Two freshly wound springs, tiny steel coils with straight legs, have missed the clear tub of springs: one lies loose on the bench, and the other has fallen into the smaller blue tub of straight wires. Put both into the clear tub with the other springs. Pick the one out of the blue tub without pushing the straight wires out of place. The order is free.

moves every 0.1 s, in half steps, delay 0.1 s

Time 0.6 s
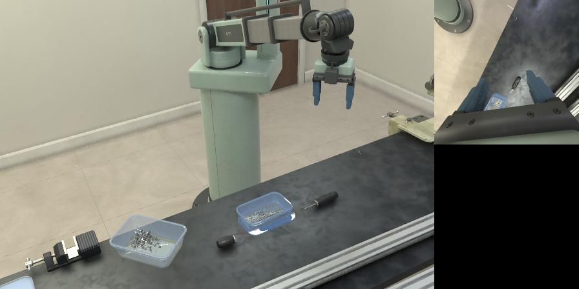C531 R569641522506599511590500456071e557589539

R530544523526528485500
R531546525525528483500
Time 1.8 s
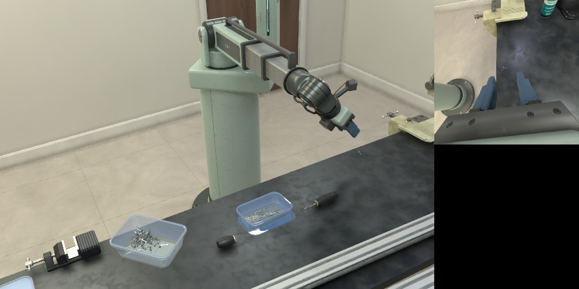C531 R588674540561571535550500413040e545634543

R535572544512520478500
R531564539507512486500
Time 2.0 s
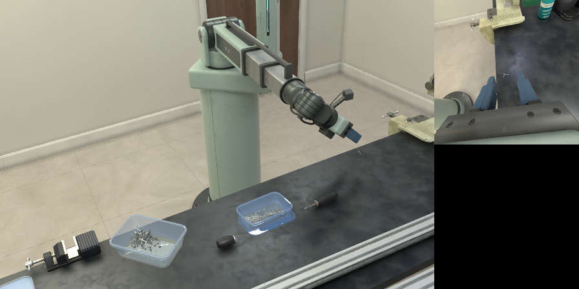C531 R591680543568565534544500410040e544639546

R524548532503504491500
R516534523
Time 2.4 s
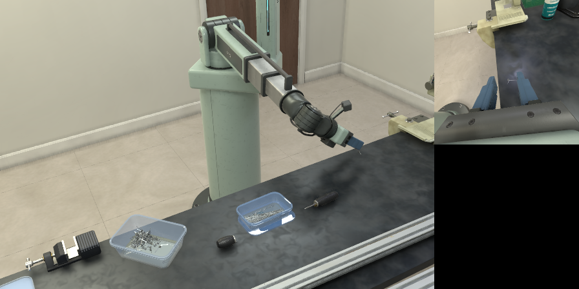C531 R596689550573560533541500409040e545652554

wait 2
R503502501
R506506501500498500500
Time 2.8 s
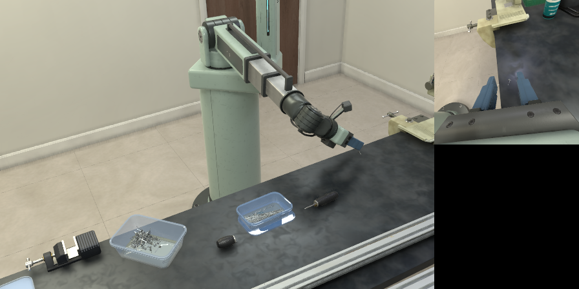C531 R596689550573560533541500409040e546652554

R507508503
R507508503500498500500
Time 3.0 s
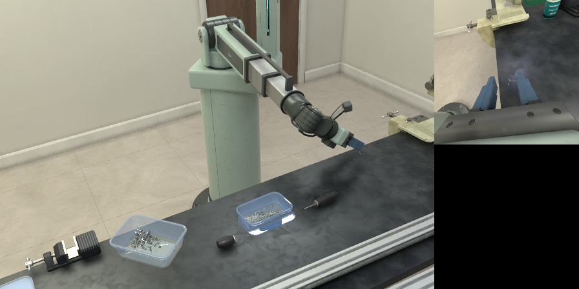C531 R596690550572560533542500409040e546653554

R507508503500498500500
R508508502500496500500
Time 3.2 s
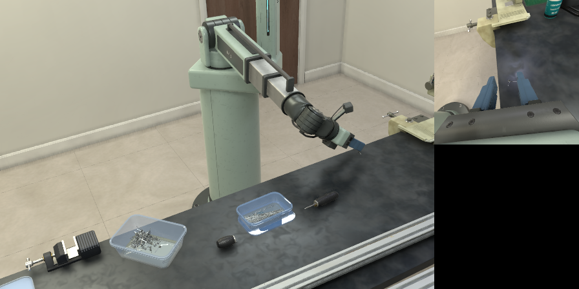C531 R597691550572560534542500409040e547653554

R507508503
R507508503
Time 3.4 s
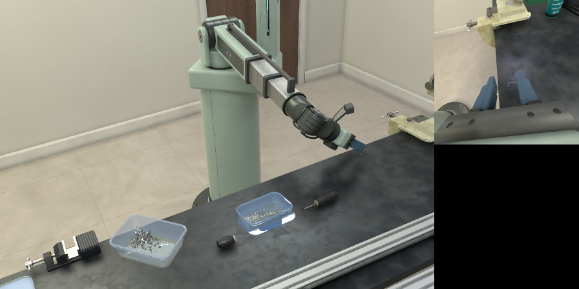C531 R598692551572560535543500410040e548654554

R507508503500498500500
R507508503
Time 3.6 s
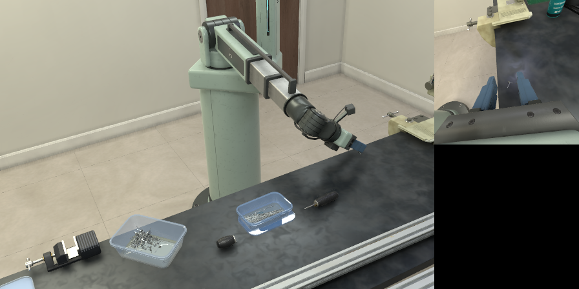C531 R598692551572560535544500410040e548655554

R506508501501498502500
R507508503501498502500
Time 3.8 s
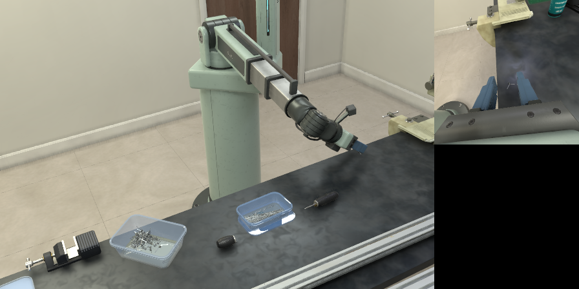C531 R599693551571560536545500411040e549656554

R508510502500498500500
R507510503500498500500
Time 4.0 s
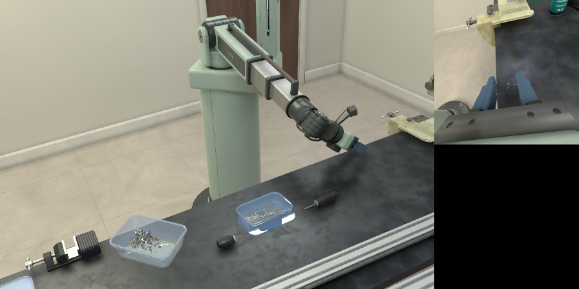C531 R600694551571561536545501411040e550656554

R507508503500498500500
R507508503500498500500
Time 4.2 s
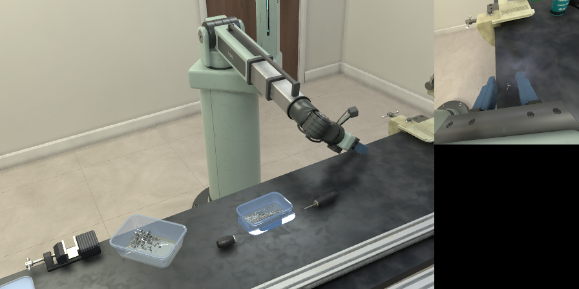C531 R601695552571561537546501411040e551657553

R507508503500498500500
hold
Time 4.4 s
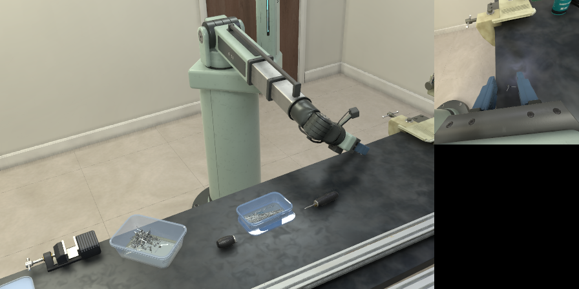C531 R601696552570561537547501412040e552658553

R503504501
R501504502
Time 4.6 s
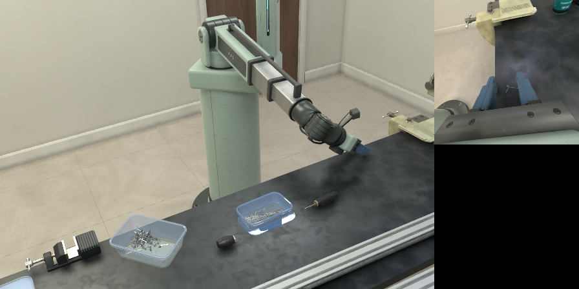C531 R602697552570561538547501412040e552658553

R503506501
R500500500
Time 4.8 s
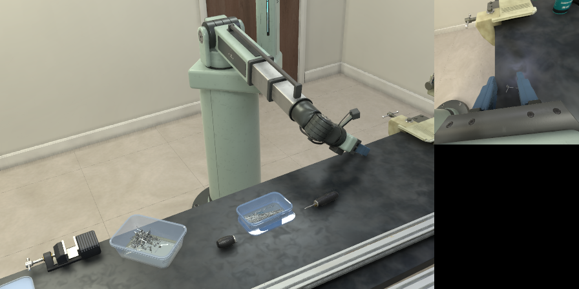C531 R602697552570560538547500412040e552659553

hold
hold
hold
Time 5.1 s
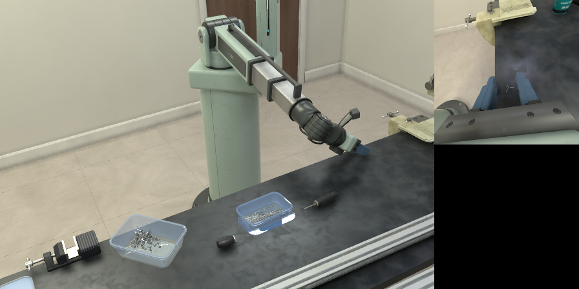C531 R602697552570561538547500412040e552658553

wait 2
R500498500
hold
R499498498
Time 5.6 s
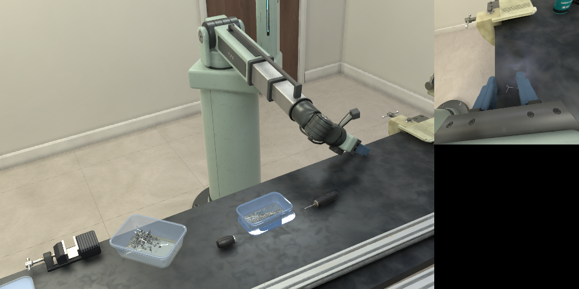C531 R602697552570561538547501412040e552658553

hold
hold
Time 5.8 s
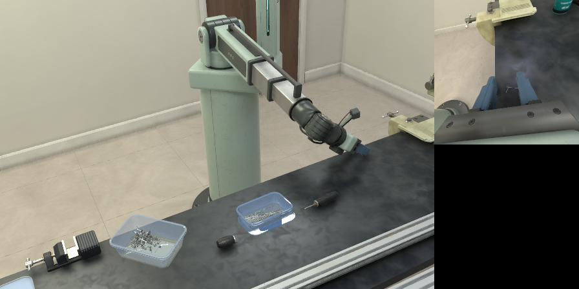C531 R602696552570561538547501412040e552658553

hold
R500500500500500500466
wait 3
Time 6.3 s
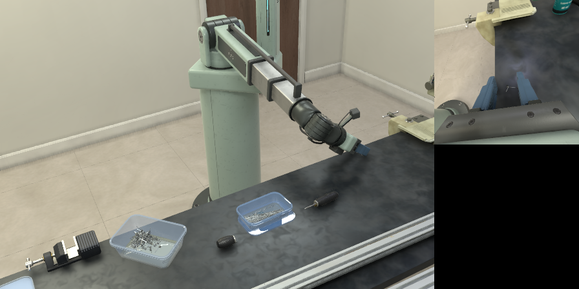C531 R602696552570561538547501412040e552658553

hold
hold
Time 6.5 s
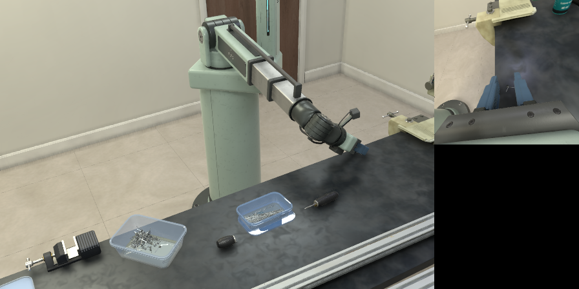C531 R602696552570561538547501412022e552658553

hold
hold
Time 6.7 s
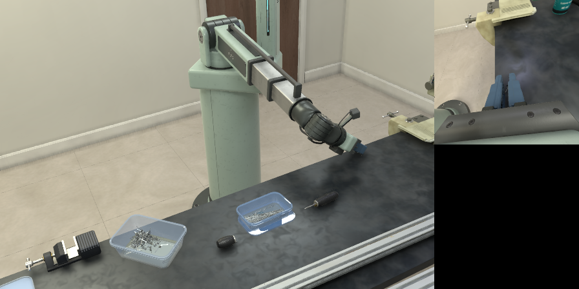C531 R602696552570561538547501412008e552658553

hold
R500500500500500500497
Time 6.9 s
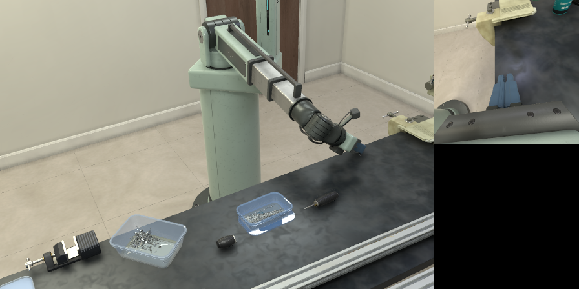C531 R602696552570561538547501412004e552658553

R498492501
R494480499
R493468497500500500508
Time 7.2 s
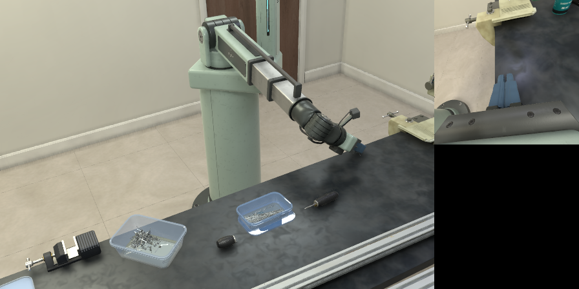C531 R602696552570561538547501412004e552658553

R492462496
R492464496499500498500
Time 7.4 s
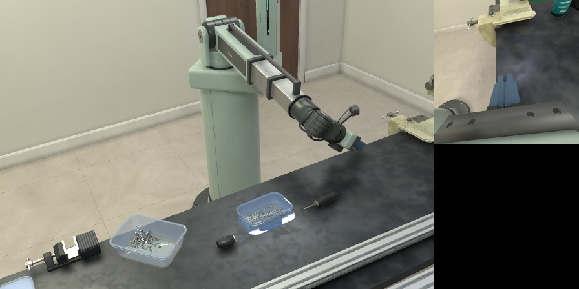C531 R601692552570561538547501412003e551653553

R492474496
R496484498
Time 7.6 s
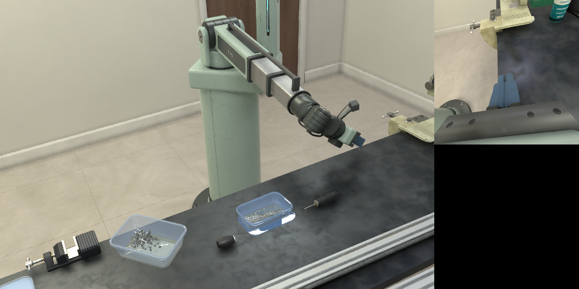C531 R600688551570561537547500412004e550651553

hold
hold
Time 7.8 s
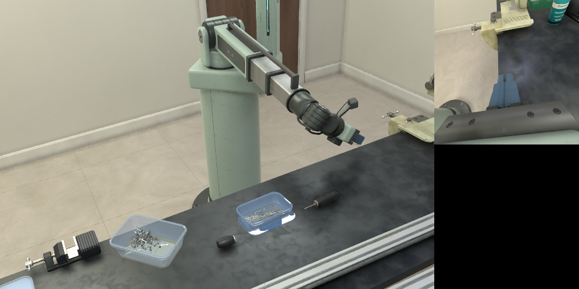C531 R599687551570560537547500412004e550650553

hold
R490484492500502500500
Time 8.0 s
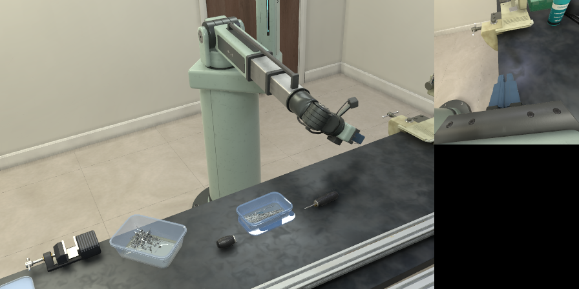C531 R599687551570560537547500412004e550650553

R479466483500504500500
R463450467500512500500
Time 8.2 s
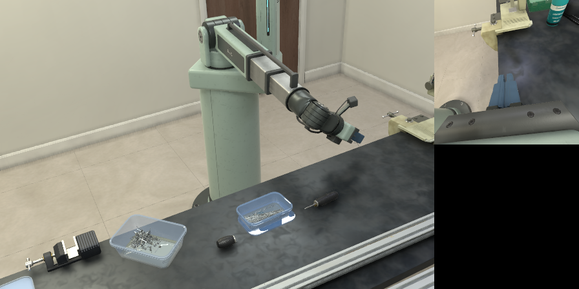C531 R598685550571560537546500411004e549649552

R450442451500520500500
R438446433502528499500
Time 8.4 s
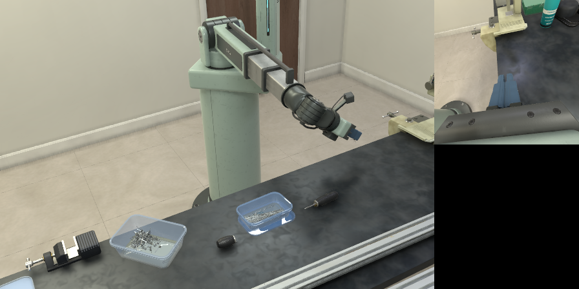C531 R592678544573561531540500408004e543642550

R438460421501532497500
R435476414501536497500
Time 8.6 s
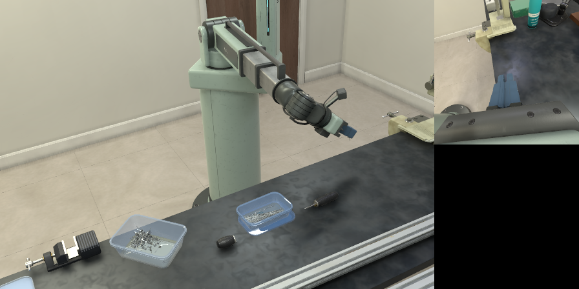C531 R588674539576560526532500405004e539640549

R436488415499538498500
R434496416501538497500
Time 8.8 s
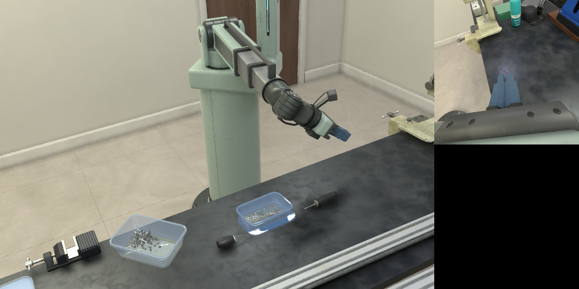C531 R581672530579559516520500402004e532638546

R433496418501540497500
R432498420499538498500
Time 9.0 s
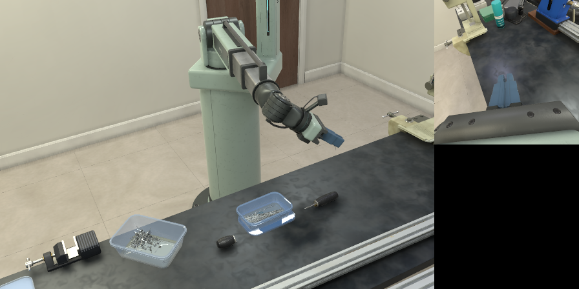C531 R574671521581558505506500400004e525638544

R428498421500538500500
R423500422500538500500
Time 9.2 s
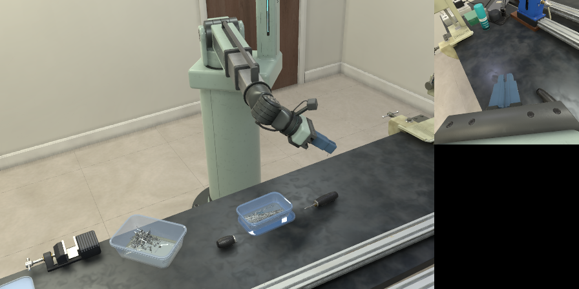C531 R565671511581558492490500401004e515638541

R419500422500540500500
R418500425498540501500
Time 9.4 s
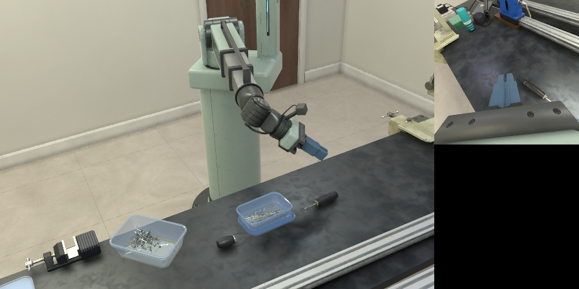C531 R557671503579558481476501403004e509638539

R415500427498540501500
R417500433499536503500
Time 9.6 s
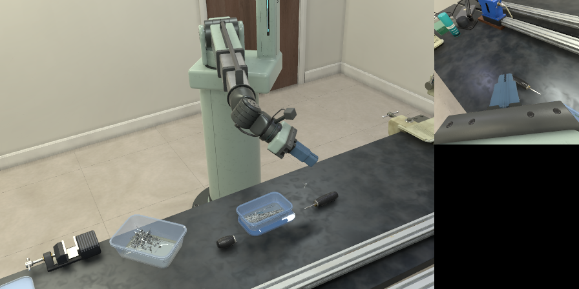C531 R550671497577558472466500406002e506638539

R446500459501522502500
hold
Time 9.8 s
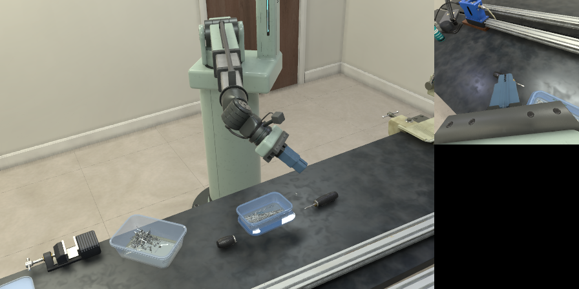C531 R542671491572559464455500411002e501637537

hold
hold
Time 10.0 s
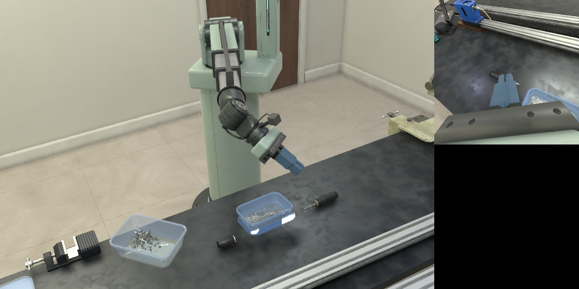C531 R541671490572559463454500411002e499637537

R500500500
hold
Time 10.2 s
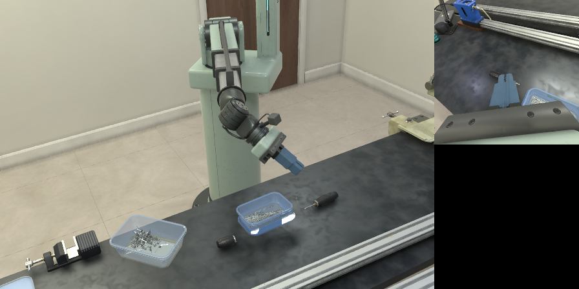C531 R541671490572559463454500411002e499637537

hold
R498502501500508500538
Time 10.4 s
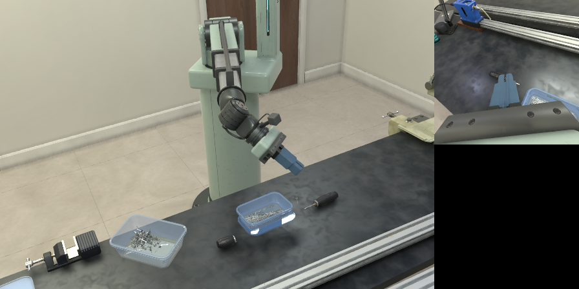C531 R541671490572559463454500411002e499637537

R498504504500516500500
R498510508500524500500
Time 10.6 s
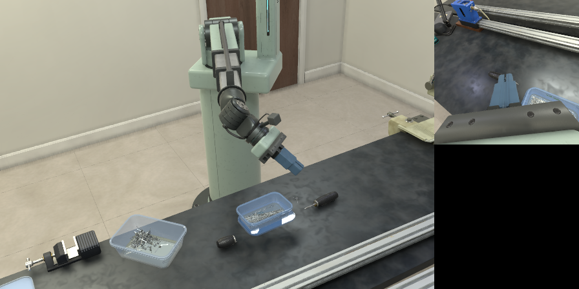C531 R541671491570559459449500414002e500637539

R498516508500532500500
R498520508499538498500
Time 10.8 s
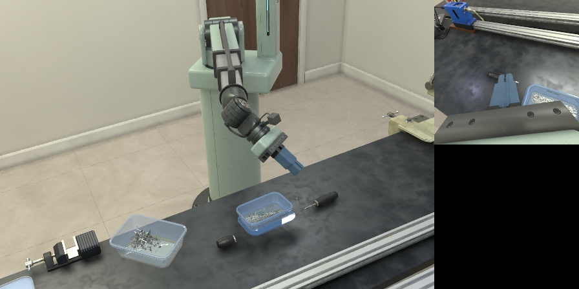C531 R541672491567559454443500418004e501638541

R497522509499540498500
R496526512500540500500
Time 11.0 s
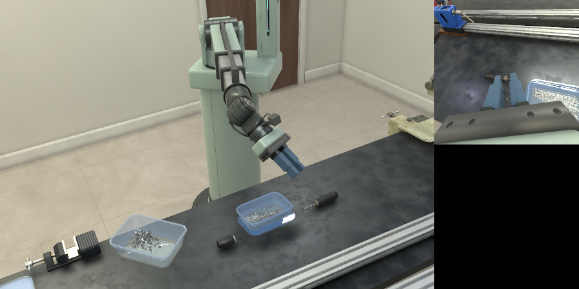C531 R540675492558558443430501429026e505641550

R496532512500540500500
R495538513500540500500
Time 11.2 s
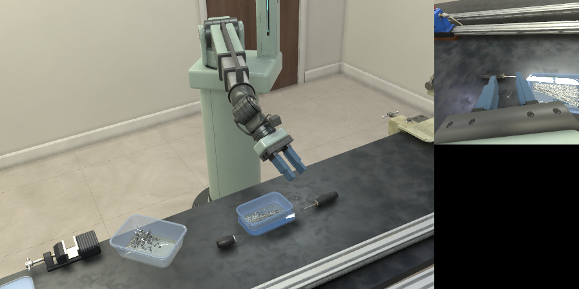C531 R540677493552558437423501437039e507642553

R496542515498538501500
R496542515498534501500
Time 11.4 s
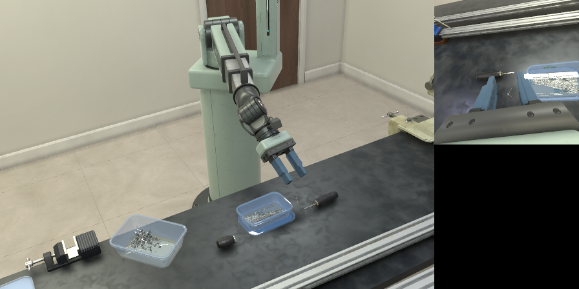C531 R540681495543558431415501448040e511645558

R496540512500528500500
R497532509500520500500
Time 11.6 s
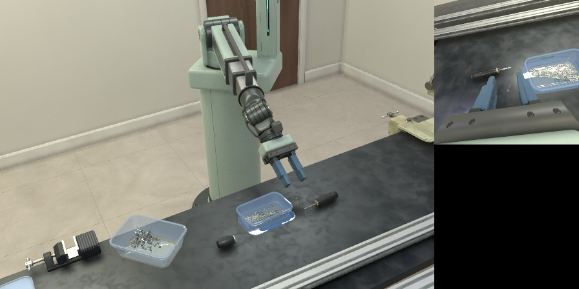C531 R539685496535557426409500458040e515649563

R500524507500512500500
R499512503
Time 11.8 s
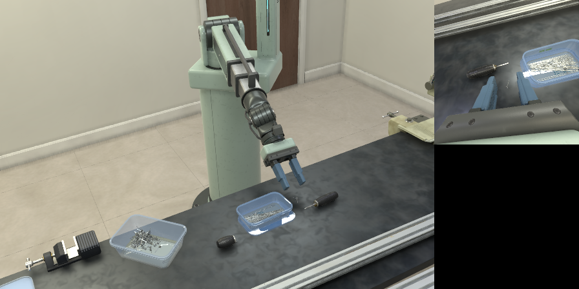C531 R539689497530557424407500464040e517652565

R498504501500502500500
hold
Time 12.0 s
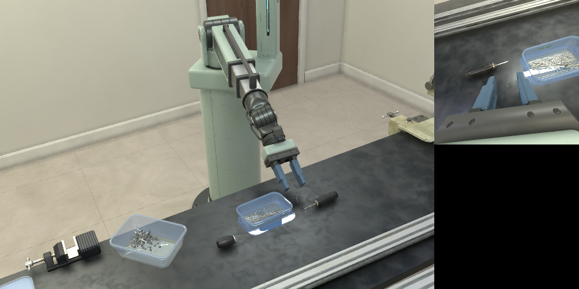C531 R539690497529557423406500465040e518654566

R500500500
R502502499
R502506499
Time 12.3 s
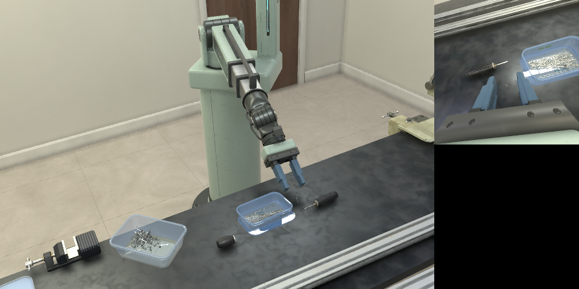C531 R539690497529557423406500465040e518654566

R503508498
R502510496500502500500
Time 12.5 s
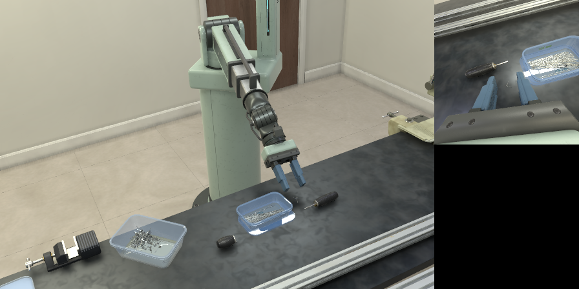C531 R539690497529557423406500465040e518654566

R504510495
R504512495
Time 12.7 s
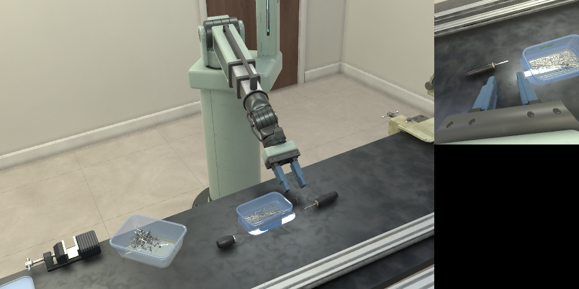C531 R540691497528557423406500466040e519655565

R505512497
R505510497
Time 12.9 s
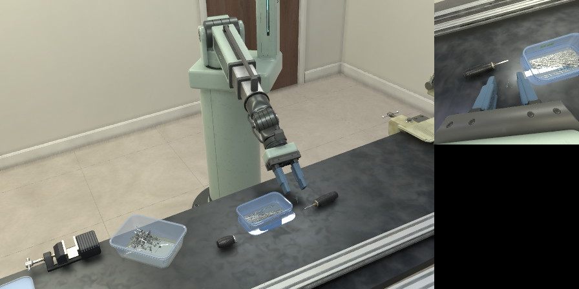C531 R540693496528557423406500466040e519656565

R505510497500502500500
R504510495
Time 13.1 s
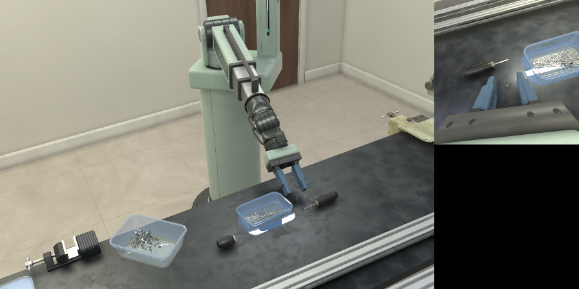C531 R540693496528557423406500466040e520657565

R503510498
R503510498
